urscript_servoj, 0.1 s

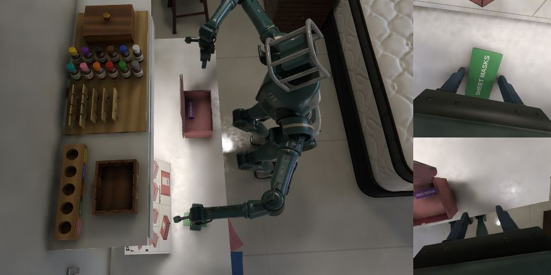R joints 123 57 -107 117 -73 90 -121, 401 -238 162, 8 0 -100, -2 -100 0, 61. L joints 107 68 -122 72 102 -73 -8, 485 524 14, 7 -2 -100, -14 -99 1, 75. Torso joints 261. Base. Camera 459 689 1514, -3 -35 -93, -100 6 1
servoj([2.1540, 1.0005, -1.8761, 2.0412, -1.2785, 1.5657, -2.1198]) # right
rq_move(114) # right
servoj([1.8749, 1.1923, -2.1298, 1.2537, 1.7872, -1.2805, -0.1408]) # left
rq_move(82) # left
set_torso([0.261])
set_base([0.000, 0.000, 0.0000])

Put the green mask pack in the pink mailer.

rq_move(89) # left
set_base([0.000, 0.000, -0.0002])
